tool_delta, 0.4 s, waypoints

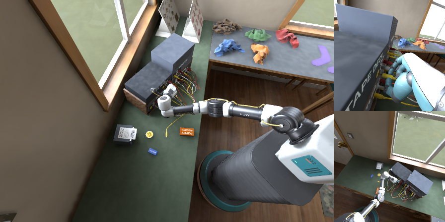R 32 911 677, -17 81 56, 63 -35 70, 1, tips 17 35 106, 19 57 108, 7 45 64, -10 43 56, -22 42 51. Base. Camera 1054, 3 88 48, 100 -3 0

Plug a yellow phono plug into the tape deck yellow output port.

R502500500500500500499t501505498i501496498m500500499r500500500l500500500 B500500500
